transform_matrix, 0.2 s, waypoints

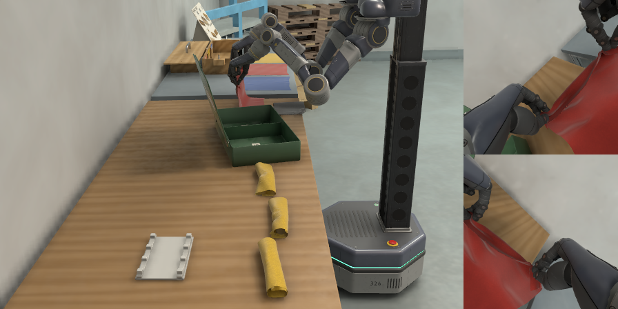R 594 -101 999, 15 3 -99, 97 19 15, 0, tips 16 42 124, 23 47 125, 7 51 126, -10 43 56, -22 42 51. L 593 95 977, 16 -3 -99, -97 19 -16, 0, tips 19 -44 123, 27 -55 126, 8 -50 123, -10 -43 56, -22 -42 51. Base. Camera 478 2236 1542, 6 -92 -38, -100 -5 -4
right matrix: -0.190 0.971 0.148 0.594 0.982 0.188 0.027 -0.101 -0.002 0.150 -0.989 0.999; gripper: 0.000; thumb: 0.016 0.042 0.124; index: 0.023 0.047 0.125; middle: 0.007 0.051 0.126; ring: -0.010 0.043 0.056; little: -0.022 0.042 0.051
left matrix: -0.193 -0.968 0.161 0.593 -0.981 0.190 -0.030 0.095 -0.002 -0.164 -0.987 0.977; gripper: 0.000; thumb: 0.019 -0.044 0.123; index: 0.027 -0.055 0.126; middle: 0.008 -0.050 0.123; ring: -0.010 -0.043 0.056; little: -0.022 -0.042 0.051
base: 0.000 0.000 0.000

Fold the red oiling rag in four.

right matrix: -0.190 0.973 0.133 0.607 0.982 0.188 0.024 -0.102 -0.001 0.135 -0.991 0.987; thumb: 0.020 0.074 0.107; index: 0.018 0.032 0.117; middle: 0.004 0.034 0.115; ring: -0.010 0.043 0.055
left matrix: -0.192 -0.970 0.148 0.605 -0.981 0.190 -0.029 0.095 0.000 -0.151 -0.989 0.968; thumb: 0.019 -0.072 0.108; index: 0.020 -0.037 0.118; middle: 0.005 -0.039 0.116; ring: -0.011 -0.042 0.056; little: -0.021 -0.041 0.052
